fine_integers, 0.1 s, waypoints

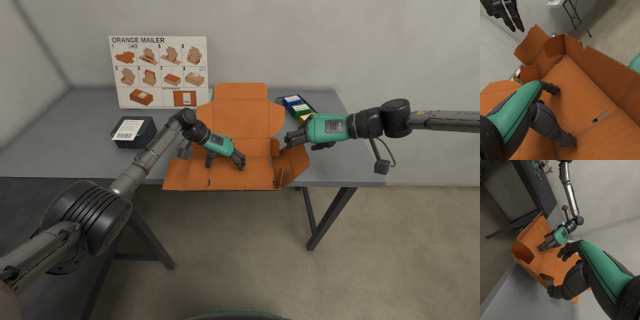R 528 -162 1004, 47 25 -85, -7 97 24, 63, tips 15 8 124, 24 86 125, 7 86 125, -10 40 66, -21 39 59. L 565 69 865, 9 -2 -100, 2 100 -2, 96, tips 15 11 123, 23 -106 124, 6 -107 125, -9 -40 66, -21 -39 59. Base. Head 2 46. Camera 90 2 1414, 68 2 -74, 3 -100 0
52785,-16209,100429,-157,26260,3504,6294,1517,781,12423,2378,8586,12523,679,8564,12538,-959,4047,6587,-2111,3904,5939,56543,6945,86498,283,30506,-365,9600,1534,1121,12255,2326,-10592,12421,642,-10654,12526,-949,-4024,6580,-2127,-3883,5926,0,0,0,287,7992

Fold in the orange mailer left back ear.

53252,-15756,100366,-147,26286,3489,6514,1517,581,12423,2378,8772,12524,640,8696,12534,-961,4049,6597,-2093,3903,5957,56180,7573,85252,433,30687,77,8610,1317,-169,12552,2326,-9892,12521,714,-9743,12604,-952,-4037,6585,-2102,-3868,5857,59,0,0,297,7996
